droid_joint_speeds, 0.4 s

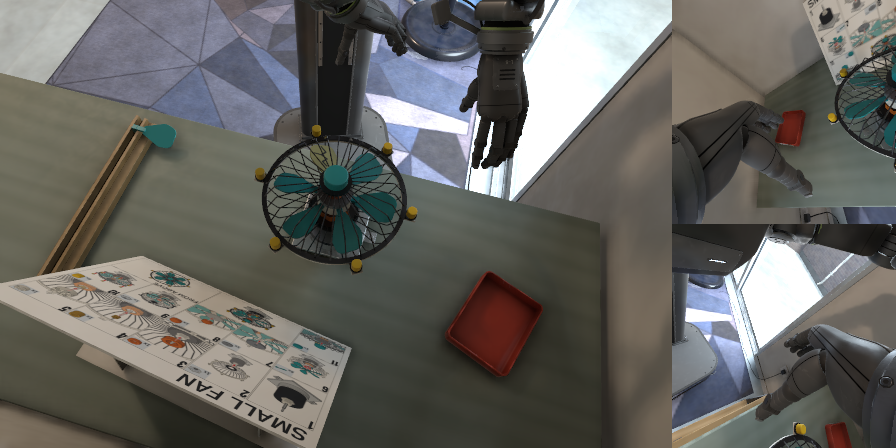R joints 112 36 -95 117 130 -57 -36, 350 4 232, 0 0 -100, -34 94 0, 81, tips 13 -10 103, 18 89 104, 3 90 105, -11 90 102, -24 88 86. L joints 126 39 -113 105 83 -68 68, 550 131 259, 0 0 -100, -100 0 0, 81, tips 13 10 103, 18 -89 104, 3 -90 105, -11 -90 102, -24 -88 86. Torso joints 646. Base. Camera 900 -115 732, -42 7 -90, 9 100 4

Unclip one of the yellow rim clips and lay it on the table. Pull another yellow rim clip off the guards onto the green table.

[0.01, 0.01, 0.00, 0.02, 0.00, 0.01, 0.02, 0.00, 0.000, 0.000, 0.000, 0.000, 0.000, 0.000, 0.000, 0.000, 0.000, 0.000, 0.000, 0.000, 0.000, 0.000, 0.000, 0.01, 0.01, 0.00, 0.03, 0.00, -0.01, 0.01, 0.00, 0.000, 0.000, 0.000, 0.000, 0.000, 0.000, 0.000, 0.000, 0.000, 0.000, 0.000, 0.000, 0.000, 0.000, 0.000, 0.000, 0.133, 0.023, -0.435]
